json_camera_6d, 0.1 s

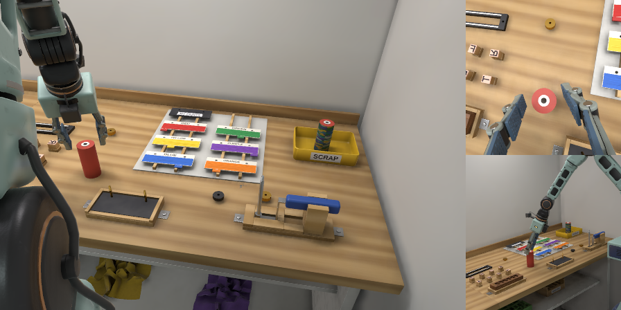R -345 -38 785, -17 52 84, 95 -16 29, 62. Base. Camera 541, 4 -81 -58
{"arm": {"position": [-0.345, -0.038, 0.785], "rotation": [-0.280, -0.840, 0.465, 0.945, -0.156, 0.287], "gripper": 0.062}, "base": [0.000, 0.000, 0.000]}

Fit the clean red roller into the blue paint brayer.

{"arm": {"position": [-0.346, -0.023, 0.795], "rotation": [-0.280, -0.840, 0.464, 0.945, -0.156, 0.287], "gripper": 0.062}, "base": [0.000, 0.000, 0.000]}
